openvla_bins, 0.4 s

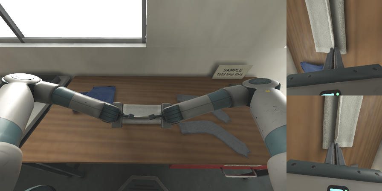R 116 143 707, -4 24 97, 4 -97 24, 4. L -132 140 708, 5 25 97, 1 97 -25, 4. Base. Head 2 46. Camera 1444, 0 -69 -72

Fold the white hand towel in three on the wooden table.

128 128 123 133 129 127 0 128 129 123 134 128 125 0 128 128 128 128 128
